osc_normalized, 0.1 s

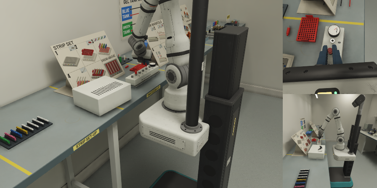R 414 -240 945, 18 -66 -73, -97 -25 0, 11. Base. Camera -444 1002 1463, 53 -73 -43, -82 -58 -2

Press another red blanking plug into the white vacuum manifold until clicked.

[-0.002, 0.000, -0.022, 0.000, 0.000, 0.000, 1.00, 0.000, 0.000, 0.000]
